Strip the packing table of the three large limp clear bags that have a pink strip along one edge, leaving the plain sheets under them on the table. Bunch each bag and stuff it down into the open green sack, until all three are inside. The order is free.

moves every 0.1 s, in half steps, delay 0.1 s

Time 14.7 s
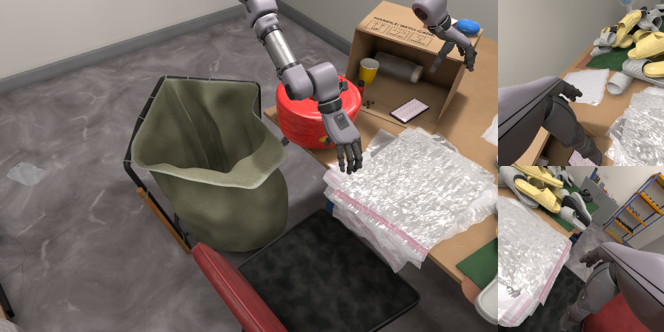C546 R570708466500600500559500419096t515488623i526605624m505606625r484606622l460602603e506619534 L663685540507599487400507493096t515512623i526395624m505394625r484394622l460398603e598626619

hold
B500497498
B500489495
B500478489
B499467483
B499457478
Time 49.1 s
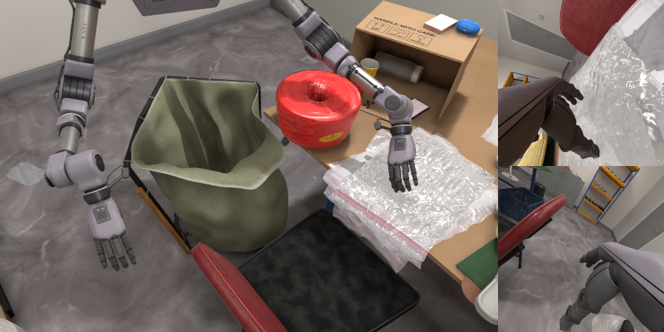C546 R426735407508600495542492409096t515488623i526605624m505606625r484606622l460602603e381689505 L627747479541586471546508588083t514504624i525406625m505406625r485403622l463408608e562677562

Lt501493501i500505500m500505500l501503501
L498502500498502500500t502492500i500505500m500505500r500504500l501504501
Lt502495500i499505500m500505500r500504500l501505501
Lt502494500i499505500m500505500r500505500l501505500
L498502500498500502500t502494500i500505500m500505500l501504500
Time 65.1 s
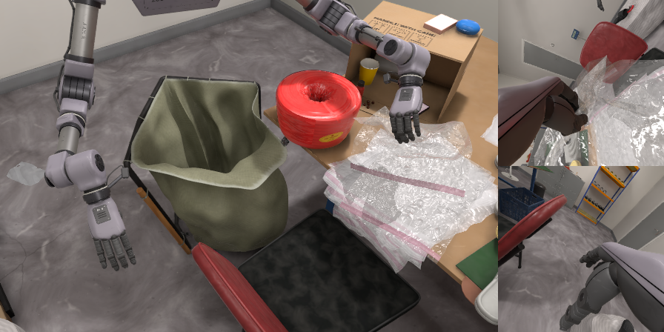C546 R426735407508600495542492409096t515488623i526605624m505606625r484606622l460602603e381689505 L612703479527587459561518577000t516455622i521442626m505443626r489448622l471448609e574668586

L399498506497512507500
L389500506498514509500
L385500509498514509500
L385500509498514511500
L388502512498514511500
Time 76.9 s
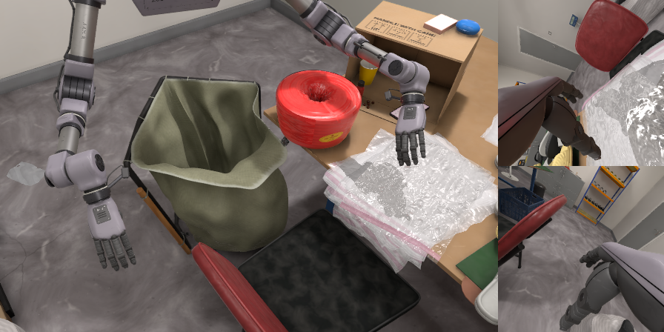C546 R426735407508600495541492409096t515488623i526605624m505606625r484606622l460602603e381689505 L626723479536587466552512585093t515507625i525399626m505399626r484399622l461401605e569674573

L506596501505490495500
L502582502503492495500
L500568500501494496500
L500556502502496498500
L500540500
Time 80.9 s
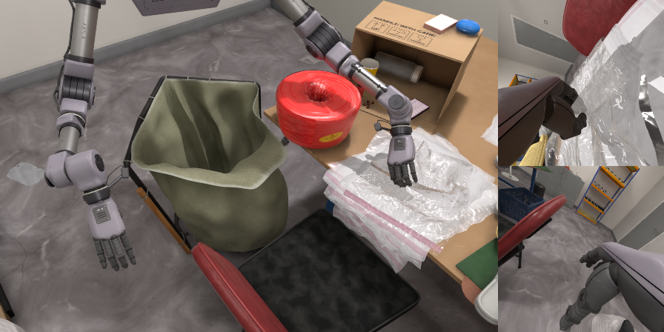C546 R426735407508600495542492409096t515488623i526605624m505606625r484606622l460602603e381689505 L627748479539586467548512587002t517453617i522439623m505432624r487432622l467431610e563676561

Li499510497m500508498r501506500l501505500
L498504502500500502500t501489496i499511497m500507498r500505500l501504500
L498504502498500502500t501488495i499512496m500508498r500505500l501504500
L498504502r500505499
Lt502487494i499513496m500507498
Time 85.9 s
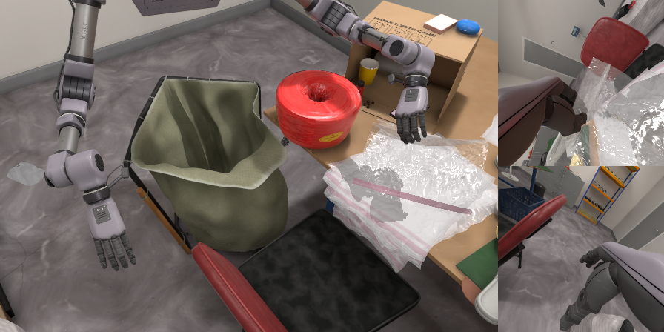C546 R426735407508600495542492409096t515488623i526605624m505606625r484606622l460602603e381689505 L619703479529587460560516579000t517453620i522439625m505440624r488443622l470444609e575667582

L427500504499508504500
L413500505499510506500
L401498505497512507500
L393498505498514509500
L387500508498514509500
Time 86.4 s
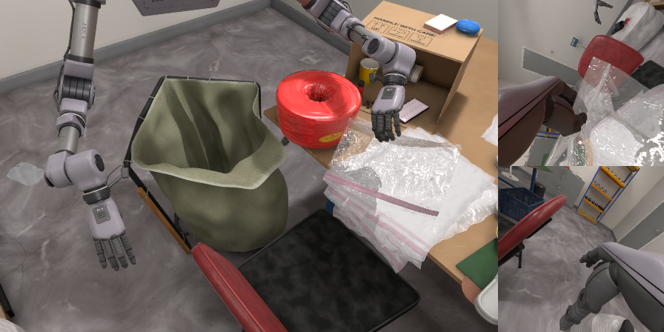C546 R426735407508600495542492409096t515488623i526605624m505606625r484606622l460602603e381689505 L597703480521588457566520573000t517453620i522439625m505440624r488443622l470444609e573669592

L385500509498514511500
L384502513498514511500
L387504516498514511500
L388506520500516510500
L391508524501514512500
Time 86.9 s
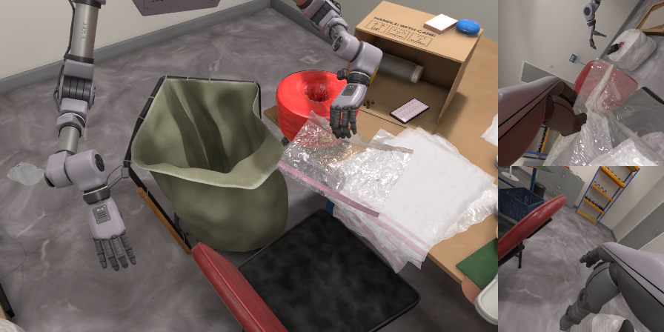C546 R426735407508600495542492409096t515488623i526605624m505606625r484606622l460602603e381689505 L567703483509588454572526564000t517453620i522439625m505440624r488443622l470444609e567675599

L389510528501514512500
L392512532501514512500
L395516533501514512500
L396518537501514512500r500502500
L396522541503514514500
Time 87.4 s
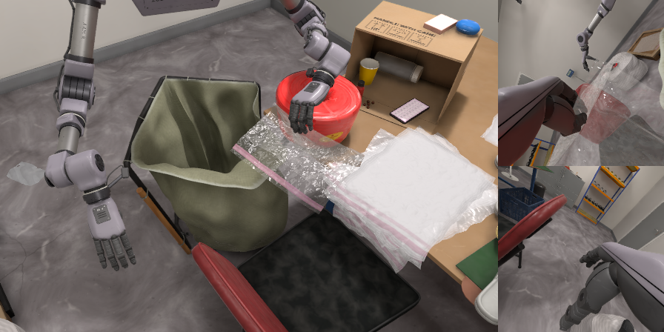C546 R426735407508600495542492409096t515488623i526605624m505606625r484606622l460602603e381689505 L538706491494588454576534555000t517453620i522439625m505440624r488444622l470444609e552686605

L401524542505514513500
L402530546507514513500m500508497
L403534552507514513500
L408536557506512511500
L413538562506510511500
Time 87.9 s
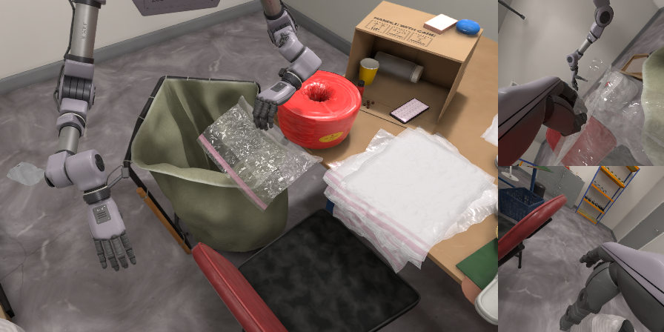C546 R426735407508600495542492409096t515488623i526605624m505606625r484606622l460602603e381689505 L512714503479589459579540547000t517453620i522439625m505440625r488444623l470444609e527696611

L420540566506508509500
L424542572504506507500i498518493
L430544581503504503500
L435546586503502503500t502481490
L441546587
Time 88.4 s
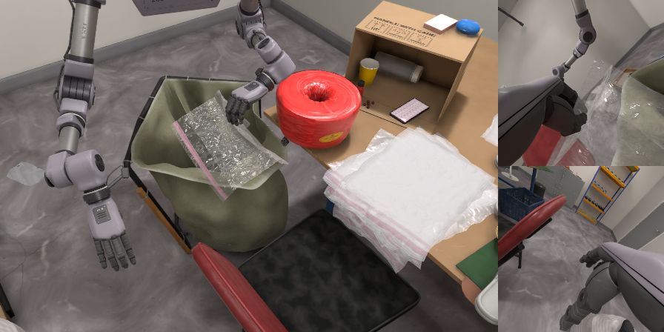C546 R426735407508600495542492409096t515488623i526605624m505606625r484606622l460602603e381689505 L491725523472589463578543545000t517453620i522440625m505440625r488444623l470444609e498692627

L445548586
L447554583500498500500
L448562581
L456568571502500500500
L461578566503502497500
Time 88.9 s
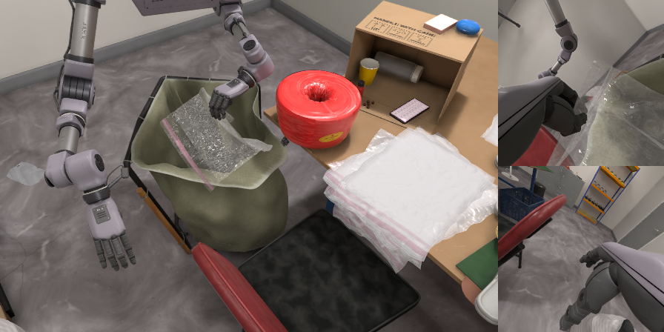C546 R426735407508600495542492409096t515488623i526605624m505606625r484606622l460602603e381689505 L477739544472589463578543546000t516453620i522440625m505440625r488444623l470444609e481678640

L467588556503502497500
L471596547503504495500
L479602537503504493500
L486604528503502493500
L488612521504502491500
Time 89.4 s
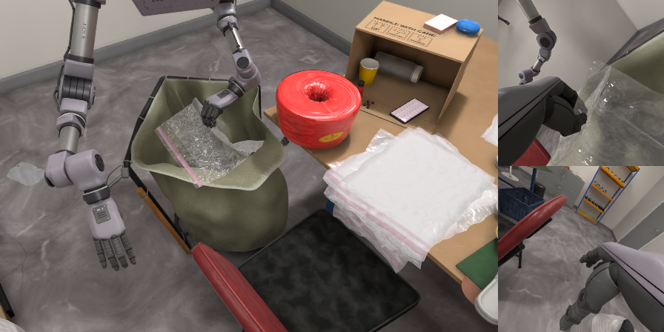C546 R426735407508600495541492409096t515488623i526605624m505606625r484606622l460602603e381689505 L470763557475590466580539545000t516453620i522440625m505440625r488444623l470444609e479679638

L491612516504502489500
L494612510504502489500i498519493r500502499
L497616507505502487500
L498612502505502485500l500501500
L497614503507500484500t502480490
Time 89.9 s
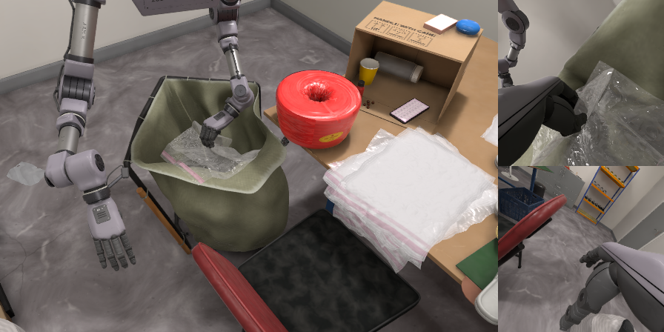C546 R426735407508600495541492409096t515488623i526605624m505606625r484606622l460602603e381689505 L469793560483594469584530544000t516453620i522440626m505440625r488445622l470444609e483690625

L497606503507500484500m500509496r500502500
L498598502507502486500
L500578502506502489500
L500564500506502490500
L498544502505500493500
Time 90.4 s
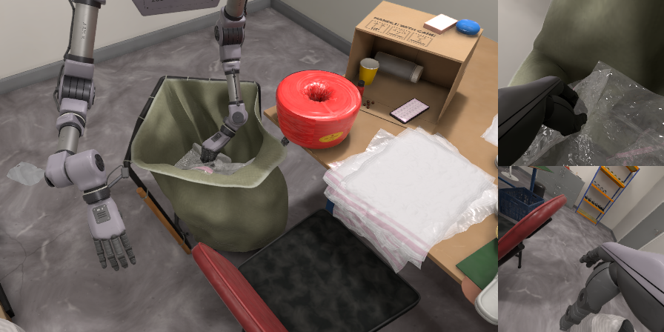C546 R426735407508600495541492409096t515488623i526605624m505606625r484606622l460602603e381689505 L469818560495596473588517545000t516453621i522440626m505440625r489445622l470445609e489699606

L498528500503500495500
L500514502t501490495i499512495m500504498r500498499l499496500
Lt499508501i500500498m500496499r499493499l498489500
L500500502t499521503i501491499m500490500r499487500l497486500
Lt498524504i501490500m500490501r499491500
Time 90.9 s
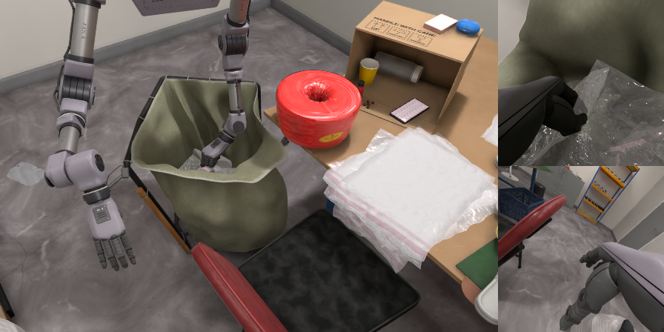C546 R426735407508600495542492409096t515488623i526605624m505606625r484606622l460602603e381689505 L469823560498597474588514545003t516457621i522440625m505438624r488441622l469439610e491701601

Lt499519503i501490501r499492500l499493500
Lt500508501i500496500
Lt500501500i500499500r500497500
Lm500501500
hold
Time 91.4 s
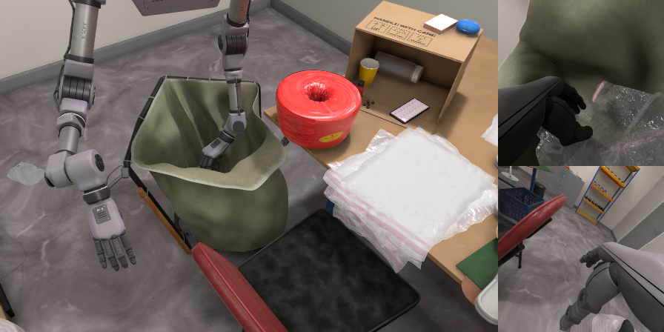C546 R426735407508600495542492409096t515488623i526605624m505606625r484606622l460602603e381689505 L469823561497597474588514545033t515477624i523430625m505429626r487430622l467429610e491701601

hold
hold
hold
hold
hold
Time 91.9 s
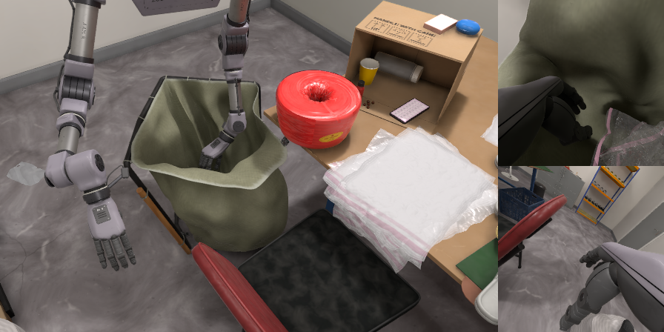C546 R426735407508600495542492409096t515488623i526605624m505606625r484606622l460602603e381689505 L469823561497597474588514545032t515477624i523430625m505430626r487430622l467429610e491701601

hold
hold
hold
hold
hold
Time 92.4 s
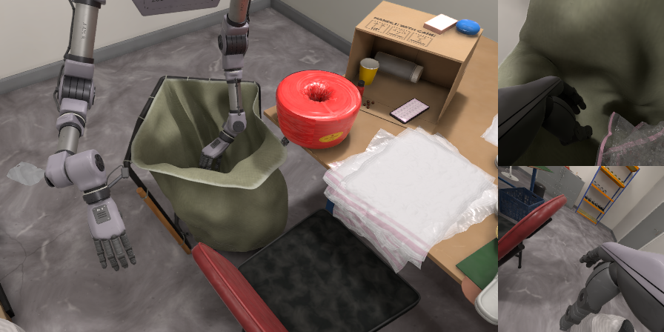C546 R426735407508600495542492409096t515488623i526605624m505606625r484606622l460602603e381689505 L469823561497597474588514545032t515477624i523430625m505430626r487430622l467429610e491701601

hold
hold
hold
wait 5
L500498500m500499500r500499500l500499500
L500492500t500504500i500496500m500495500r500496500l499496500
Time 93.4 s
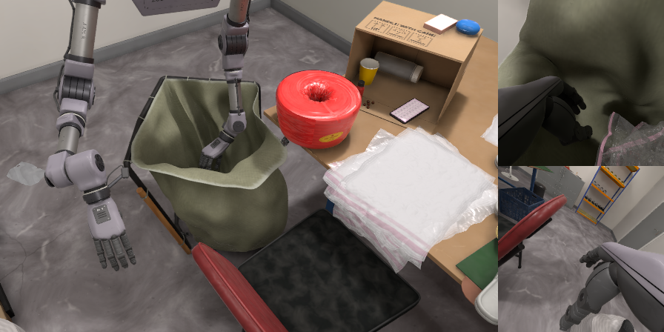C546 R426735407508600495542492409096t515488623i526605624m505606625r484606622l460602603e381689505 L469823560498597474588514545032t515477624i523430625m505430626r487430622l467429610e491701601

L500482500498500502500t500502500i500498500m500498500r500498500l500498500
L500468500497500507500t500505500i500496500m500495500r500495500l499496500
L500452502498500509500t500501500i500499500m500499500r500499500l500499500
L500436502496498509500t500504500i500496500m500496500r500495500l499496500
L500420500494498511500t500507500i501493500m500494499r499494500l499494500
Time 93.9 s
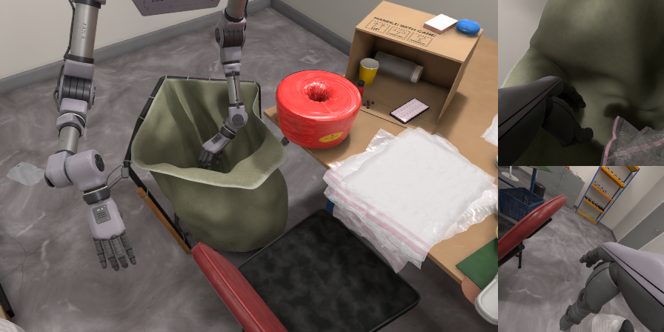C546 R426735407509600495542492409096t515488623i526605624m505606625r484606622l460602603e381689505 L469813561492596473587520545040t515481624i523425625m505425626r487425622l466425610e487697612

L500408500495498513500t500510500i501490500m500490499r499490500l498491500
L502398500495498513500t500511500i501489500m500489500r499489500l498490500
L502394498495498513500t500512500i501489500m500489500r499489500l498490499
L502394498495500513500t500512500i501489500m500489500r499489500l498491498
L503394493497500513500t500512500i501489500m500489500r499489500l498491497
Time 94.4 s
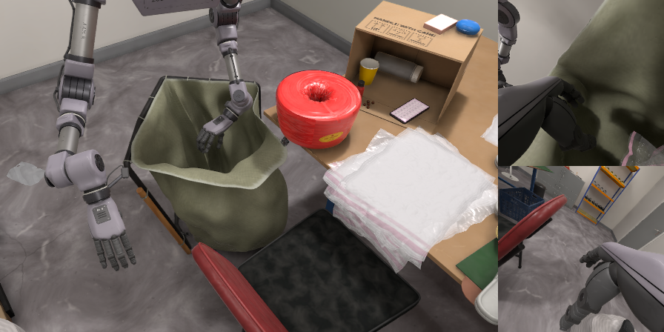C546 R426735407508600495542492409096t515488623i526605624m505606625r484606622l460602603e381689505 L469787560482593469584531545072t515497624i525409626m505410625r485409622l463410609e481686630

L506396490497498513500t500511500m500488500r499489500l498492497
L507396486496498511500t500511499i501490499m500489500r499489500l498492496
L508398482496498509500t500508499i501492499m500491500l499493497
L511400475496498509500r500495499
L514402470495498507500
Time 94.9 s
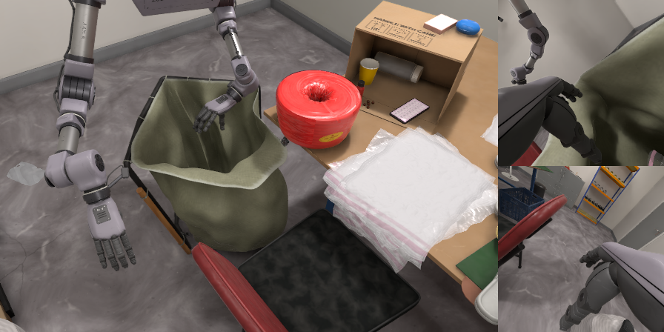C546 R426735407508600495542492409096t515488623i526605624m505606625r484606622l460602603e381689505 L470760556474591466580539545096t515512623i526394624m505394625r484395622l461399604e478677640

L518412469497498505500
L517418468497496505500
L514434472
L509448477498498502500
L507466484498500502500
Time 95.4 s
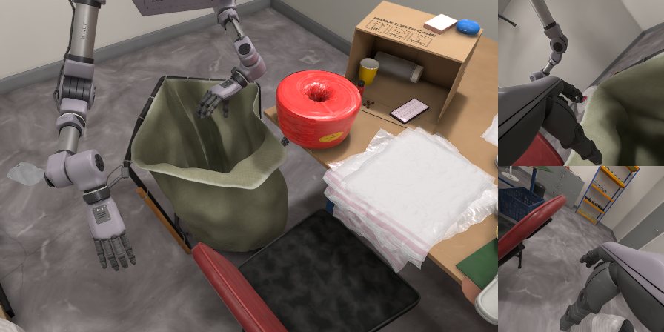C546 R426735407508600495542492409096t515488623i526605624m505606625r484606622l460602603e381689505 L474741549472589464578543546096t515512623i526395624m505394625r484394621l460398603e477675642

L506478489498500502500
hold
L500496498
hold
hold
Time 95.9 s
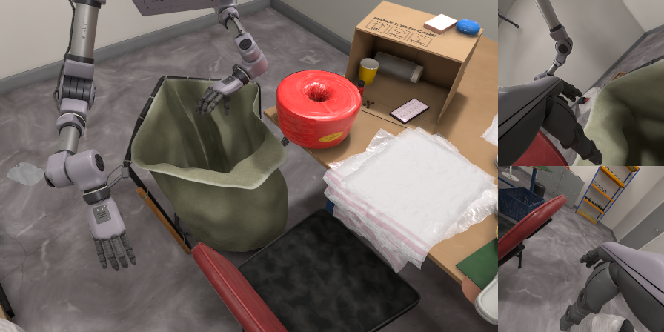C546 R426735407508600495542492409096t515488623i526605624m505606625r484606622l460602603e381689505 L475738548472589464578544546096t515512623i526395624m505394625r484394621l460398603e478675641

hold
hold
hold
hold
hold
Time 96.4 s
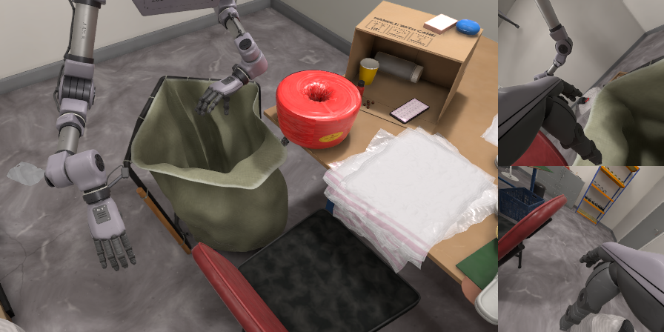C546 R426735407508600495542492409096t515488623i526605624m505606625r484606622l460602603e381689505 L475738548472589464577544546096t515512623i526395624m505394625r484394621l460398603e478675641

hold
hold
hold
hold
hold
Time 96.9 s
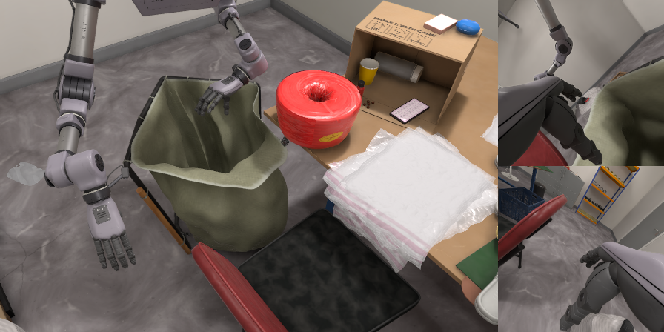C546 R426735407508600495542492409096t515488623i526605624m505606625r484606622l460602603e381689505 L475738548472589464577544546096t515512623i526395624m505394625r484394621l460398603e478675641

done
